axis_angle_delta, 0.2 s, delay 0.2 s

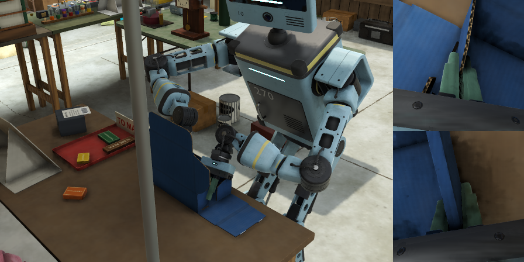R 531 -120 22, 40 1 -92, 2 -100 0, 10. L 545 100 34, 62 19 -76, 27 -96 -1, 2. Base. Camera 1366 1024 956, -57 -67 -48, -76 65 -2

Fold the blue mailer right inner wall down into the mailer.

right position: 0.2 -0.1 -0.4; rotation: 0.15 -0.66 -0.74 0.6; gripper: 2.5
left position: -0.1 -0.6 -1.0; rotation: 0.00 0.00 -1.00 0.5; gripper: 1.5
base: 0.0 0.0 0.0
